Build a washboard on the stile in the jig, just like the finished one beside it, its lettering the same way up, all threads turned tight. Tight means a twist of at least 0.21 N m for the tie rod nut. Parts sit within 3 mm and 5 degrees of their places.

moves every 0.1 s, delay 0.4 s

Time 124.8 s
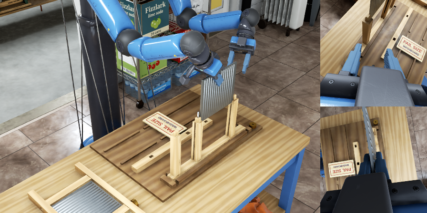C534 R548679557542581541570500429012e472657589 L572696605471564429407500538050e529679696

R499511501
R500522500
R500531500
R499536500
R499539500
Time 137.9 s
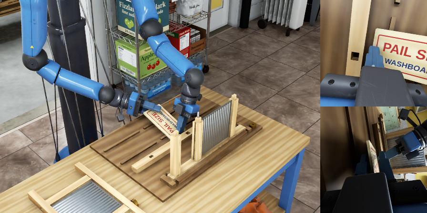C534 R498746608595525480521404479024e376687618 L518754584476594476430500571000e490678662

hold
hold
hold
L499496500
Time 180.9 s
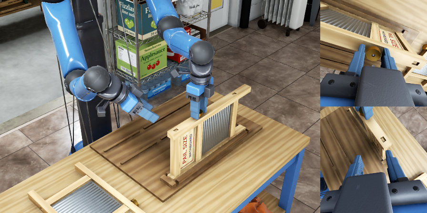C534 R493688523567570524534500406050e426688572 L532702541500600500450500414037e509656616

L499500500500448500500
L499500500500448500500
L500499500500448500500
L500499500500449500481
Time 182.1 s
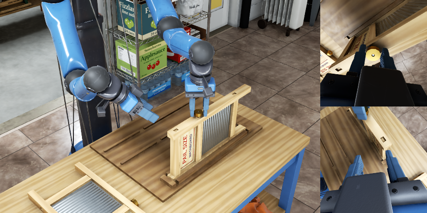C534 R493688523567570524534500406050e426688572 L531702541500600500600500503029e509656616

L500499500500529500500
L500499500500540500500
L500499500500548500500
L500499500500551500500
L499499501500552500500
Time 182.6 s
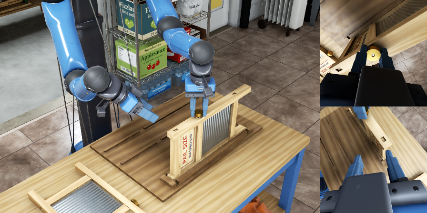C534 R493688523567570524534500406050e426688572 L532702541500600500600500494029e509656616

L499499501500553500500
L500499500500553500500
L500499500500552501500
L500499500500552501500
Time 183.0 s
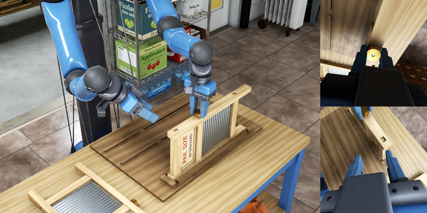C534 R493688523567570524534500406050e426688572 L532702541500600500573500432029e509656616

L500499501500553500500
L499499501500553500500
L500499501500552500500
L500499501500552500500
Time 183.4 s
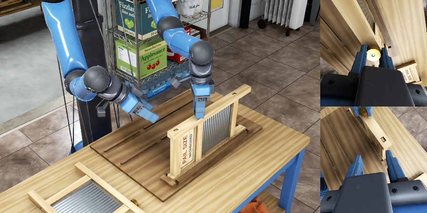C534 R493688523567570524534500406050e426688572 L532702541500600500501500400029e509656616

L500499501500552500500
L500499501500553500500
L500499501500553500500
L500499501500552500500
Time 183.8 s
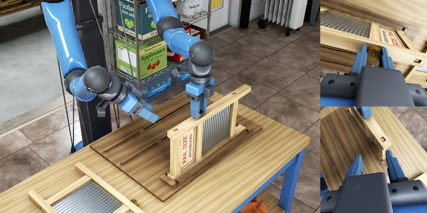C534 R493689523567570524534500406050e426688572 L532702541500600500428500430029e509656616

L500499501500552500500
L500499501500553500500
L500499501500553500500
L500499501500552500500
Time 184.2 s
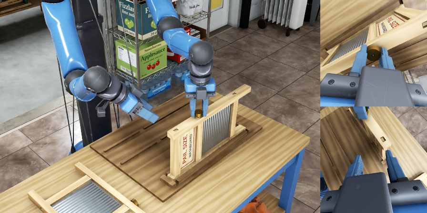C534 R493689523567570524534500406050e426688572 L531702541500600500400500504029e509656616

L500499501500552500500
L500499501500552500500
L501499500500553500500
L501499500500553500500
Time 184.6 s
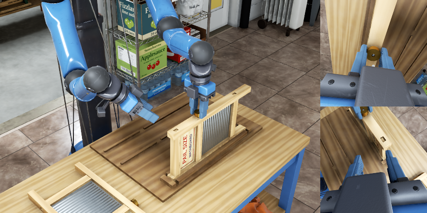C534 R493689523567570524534500406050e426688572 L531702541500600500427500568029e509657616

L500499501500552500500
L500499501500551500510
L500499500500544500508
L500499500500533500500
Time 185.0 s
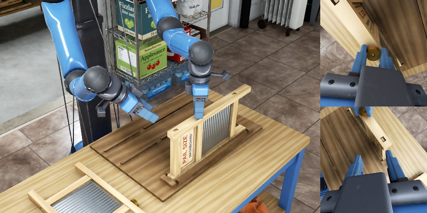C534 R493689523567570524534500406050e426688572 L531702541500600500509500600029e509656616

L500499501500518500500
L500499501500504500500
L500499500500488500500
L500499500500473500500
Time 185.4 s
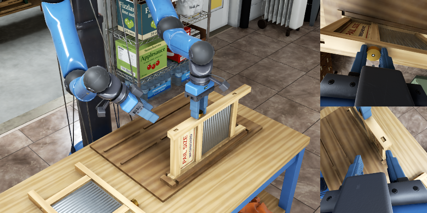C534 R493689523567570524534500406050e426688572 L532702541500600500575500567029e509656616

L500500501500460500500
L500500501500451500500
L500500500500448500500
L500500500500448500500
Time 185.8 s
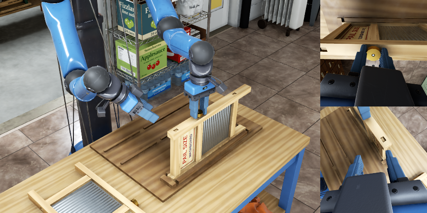C534 R493689523567570524534500406050e426688572 L532702541500600500580500561037e509656616

L499500500500448500500
L499499501500448500500
L500499501500448500500
L500500500500448500500
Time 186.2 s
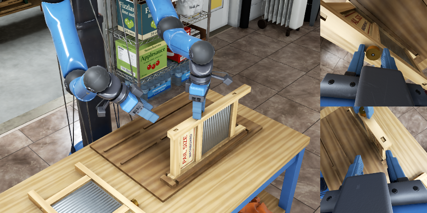C534 R493688523567570524534500406050e426688572 L532702541500600500522500598037e509657617

L500500500500447500500
L500499500500447500500
L500499500500448500500
L500500500500448500500
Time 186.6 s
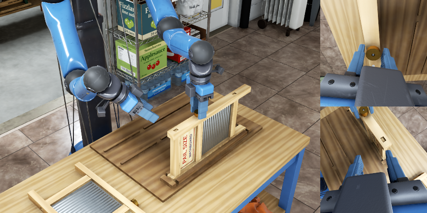C534 R493688523567570524534500406050e426688572 L531702541500600500445500583037e509657617

L500500501500447500500
L500499501500447500500
L500499500500448500500
L500500500500448500500
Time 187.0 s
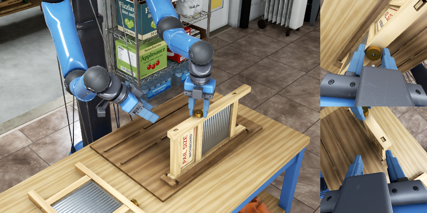C534 R493688523567570524534500406050e426688572 L532702541500600500402500517037e509657616

L500500500500447500500
L500500501500448500500
L500499501500448500500
L499500500500448500500
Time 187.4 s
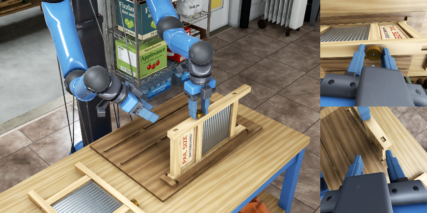C534 R493688523567570524534500406050e426688572 L532702541500600500419501441037e509656616

L499500500500448500500
L500500500500447500500
L500499500500447500500
L500499500500448500500
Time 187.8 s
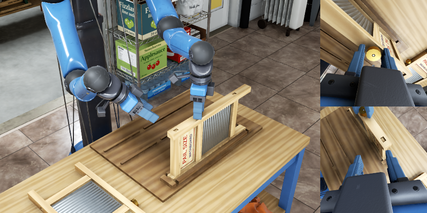C534 R493688523567570524534500406050e426688572 L532702541500600501488501401037e509656616

L500500501500448500500
L500500501500449500481
L500500500500456499500
L500499500500467499500
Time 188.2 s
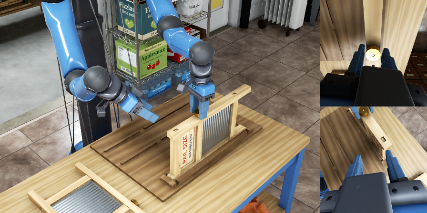C534 R493688523567570524534500406050e426688572 L532702541500600501564501423037e509656616

L499499500500482500500
hold
L500500500500499500500
hold
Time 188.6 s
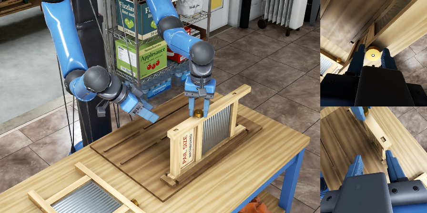C534 R493688523567570524534500406050e426688572 L532702541500600500599500487037e509656616

hold
hold
L500500500500514500500
L500500500500529500500
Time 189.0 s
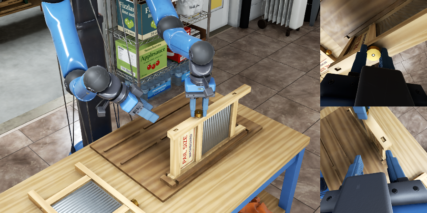C534 R493688523567570524534500406050e426688572 L531702541500600500600500503029e509656616

L500500500500540500500
L500500500500548500500
L500500500500552500500
L500500500500553500500
L500500501500552501500
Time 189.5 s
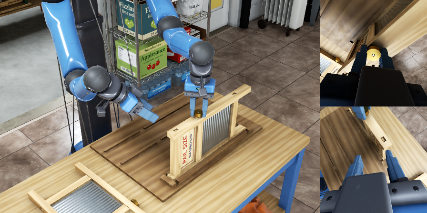C534 R493688523567570524534500406050e426688572 L532702541500600500597500474029e509656616

L500500501500552501500
L500500500500553500500
L500500500500553500500
L500500500500552500500
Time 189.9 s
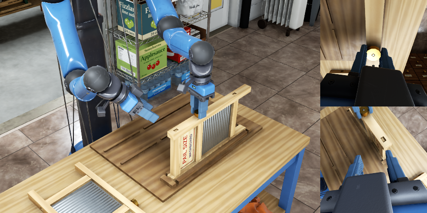C534 R493688523567570524534500406050e426688572 L532702541500600500549500413029e509656616

L500500500500552500500
L500499500500552500500
L500499501500553500500
L500499501500553500500
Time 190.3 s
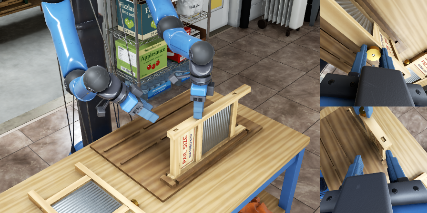C534 R493688523567570524534500406050e426688572 L532702541500600500471500404029e509656616

L500499500500552500500
L500499500500552500500
L500499501500553500500
L500499501500553500500
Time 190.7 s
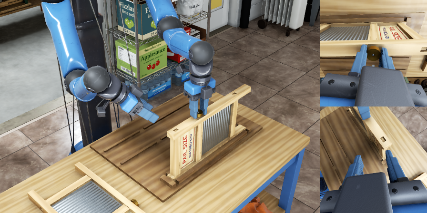C534 R493689523567570524534500406050e426688572 L531702541500600500410500455029e509656616

L500499500500552500500
L500499500500552500500
L500499501500553500500
L500499501500553500500
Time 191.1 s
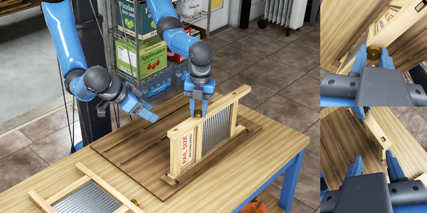C534 R493689523567570524534500406050e426688572 L531702541500600500406500534029e509657616

L500499500500552500500
L500499500500552500500
L500499501500553500500
L500499501500553500500
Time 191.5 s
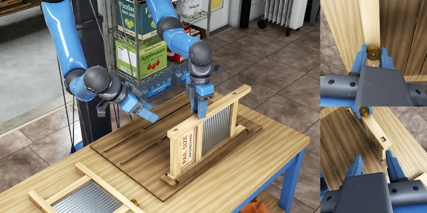C534 R493689523567570524534500406050e426688572 L531702541500600500460500592029e509657617

L500499500500551500510
L500499500500543500508
L500499501500533500500
L500499501500519500500
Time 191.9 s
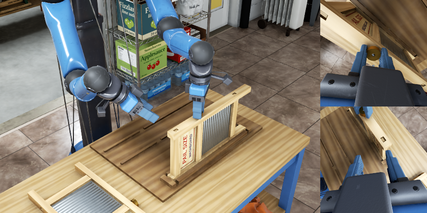C534 R493689523567570524534500406050e426688572 L531702541500600500539500592029e509657617

L500500500500504500500
L500501500500487500500
L500500500500473500500
L500500501500460500500
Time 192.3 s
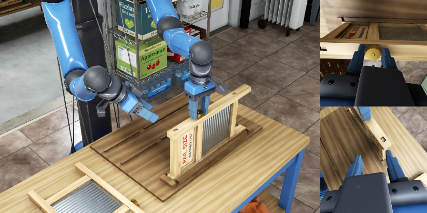C534 R493688523567570524534500406050e426688572 L532702541500600500583500555037e509657617

L499500501500451500500
L499500500500449500500
L500499500500448500500
L500499500500447500500
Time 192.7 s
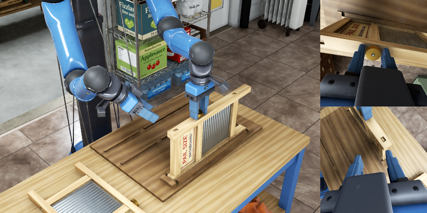C534 R493688523567570524534500406050e426688572 L532702541500600500565500576037e509656617

L500500500500447500500
L500500500501448500500
L500499501501448500500
L500499501500448500500
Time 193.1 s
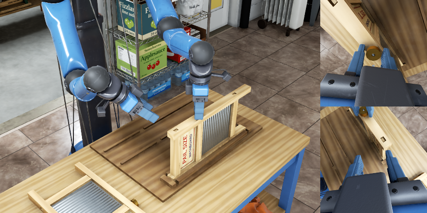C534 R493688523567570524534500406050e426688572 L532702541500600500492500600037e509657617

L500500501500448500500
L500500500500447500500
L500499500500447500500
L500499500500448500500
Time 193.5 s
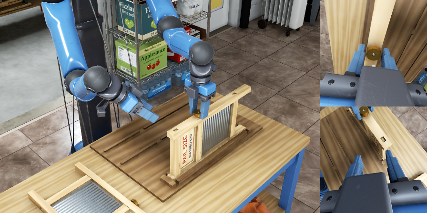C534 R493688523567570524534500406050e426688572 L532702541500600500422500563037e509656616

L500500500500448500500
L499500501500447500500
L499500501500448500500
L500500500500448500500
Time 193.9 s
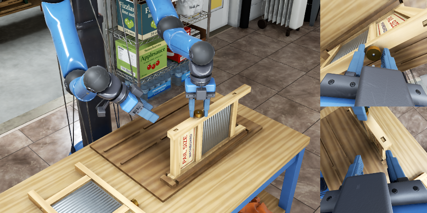C534 R493688523567570524534500406050e426688572 L532702541500600500401500487037e509656616

L500499500500447500500
L500499500500447500500
L500500500500448500500
L500499500500448500500
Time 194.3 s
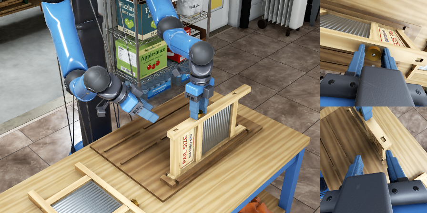C534 R493688523567570524534500406050e426688572 L531702541500600500441500419037e509657617

L500499500500448500500
L500500500500448500500
L500500501500447500500
L500500501500447500500
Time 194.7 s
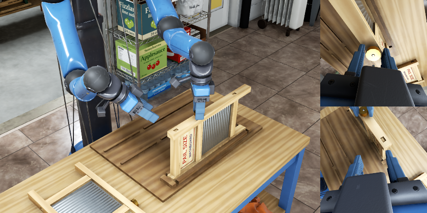C534 R493688523567570524534500406050e426688572 L532702541500600500518500402037e509656616

L500499500500449500480
L500499500500457500500
L500499500500467500500
L500500500500481500500
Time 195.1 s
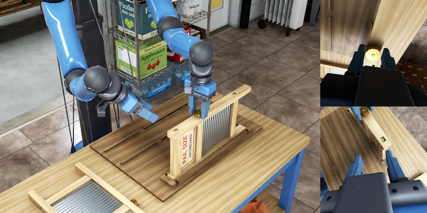C534 R493688523567570524534500406050e426688572 L532702541500600500584500445037e509656617

hold
hold
hold
hold
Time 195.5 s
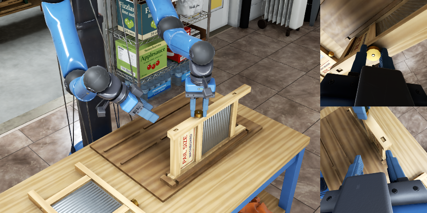C534 R493688523567570524534500406050e426688572 L532702541499600500600501501029e509657617

L500500500500514500500
L500500500500529500500
L500500500500540500500
L500500501500548500500
L499500501500551500500
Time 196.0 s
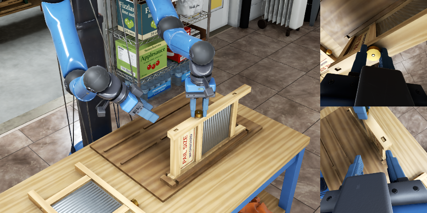C534 R493688523567570524534500406050e426688572 L532702541499600500600501500029e509656617

L500500500500552500500
L500500500500553500500
L500500500500553500500
L500500500500552500500
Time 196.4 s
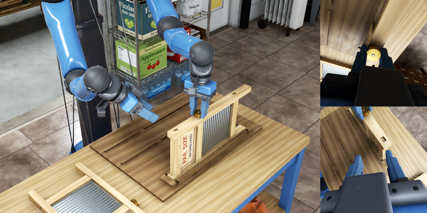C534 R493688523567570524534500406050e426688572 L532702541499600500579500439029e509656616

L500500500500552500500
L500500500500553500500
L500500501500553500500
L500499501500552500500
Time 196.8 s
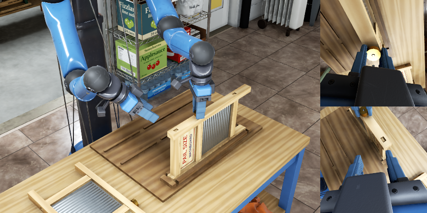C534 R493688523567570524534500406050e426688572 L532702541500600500511500401029e509656616

L500499500500552500500
L500499500500553500500
L500499501500553500500
L500499501500552500500
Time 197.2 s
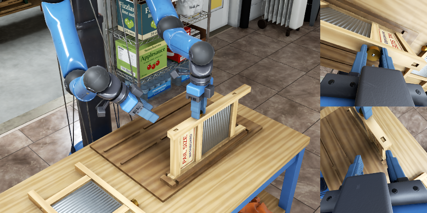C534 R493688523567570524534500406050e426688572 L532702541500600500435500424029e509656616

L500499501500552501500
L500499501500553501500
L500499501500553500500
L500499501500552500500
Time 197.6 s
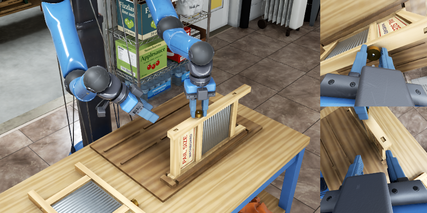C534 R493689523567570524534500406050e426688572 L531702541500600500400501494029e509656616

L500499501500552500500
L500499501500553500500
L500499500500553500500
L500499500500552500500
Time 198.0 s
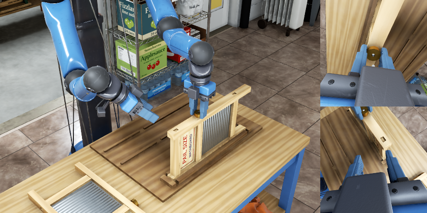C534 R493689523567570524534500406050e426688572 L531702541500600500427500568029e509657616

L500499501500552500500
L500499501500553500500
L500499500500551500510
L500499500500543500508
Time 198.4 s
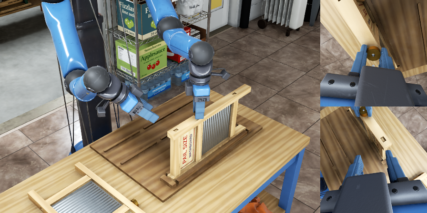C534 R493688523567570524534500406050e426688572 L531702541500600500499500600029e509657617

L500499500500533500500
L500500500500519500500
L500501501500504500500
L500500501500488500500
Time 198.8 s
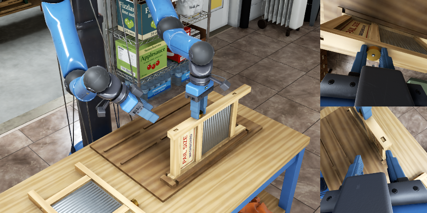C534 R493688523567570524534500406050e426688572 L531702541500600500569500572029e509657617

L500500500500474500500
L500499500500461500500
L500499500500453500500
L500500500500450500500
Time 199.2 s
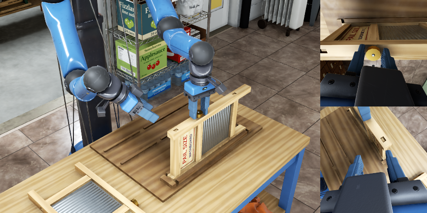C534 R493689523567570524534500406050e426688572 L532702541500600500582500557037e509657617

L500500501500449500500
L499500501500449500500
L500499500500449500500
L500499500500449500500
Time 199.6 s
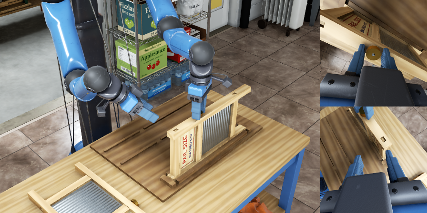C534 R493688523567570524534500406050e426688572 L532702541500600500534500594037e509656616

L500500500500450500500
L500500501500450500500
L500499501500449500500
L500499500500449500500
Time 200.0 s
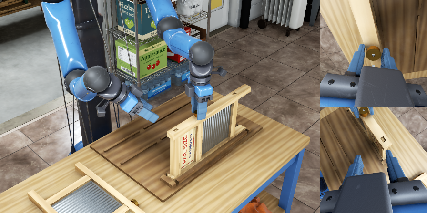C534 R493688523567570524534500406050e426688572 L532702541500600500457500590037e509657617

L499500500501449500500
L499500500500449500500
L500499500500449500500
L500500501500449500500
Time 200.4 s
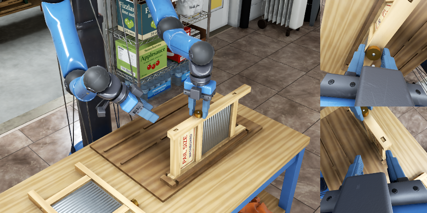C534 R493688523567570524534500406050e426688572 L532702541500600500406500534037e509657617

L500499500500449500500
L500500501500449500500
L500499500500450500500
L500500500500450500500
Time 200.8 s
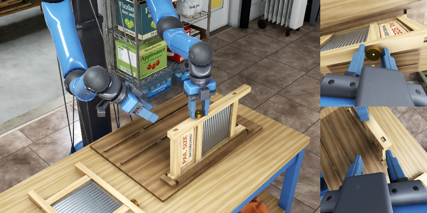C534 R493688523567570524534500406050e426688572 L531702541500600500406500466037e509656616

L500500500500449500500
L500500501500449500500
L500500501500451500481
L500500500500458500500
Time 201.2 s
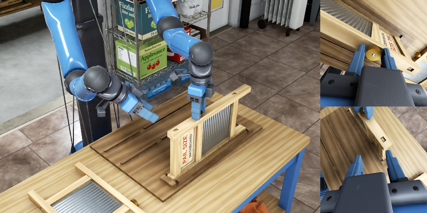C534 R493688523567570524534500406050e426688572 L532702541500600501466500406037e509656616

L500499500500467500500
L500499500500482500500
hold
hold
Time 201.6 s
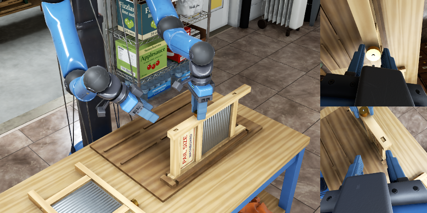C534 R493688523567570524534500406050e426688572 L532702541500600500540501408037e509656616

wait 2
L499499501500513500500
L499499501500528500500
L500499500500540500500
L500499500500549500500
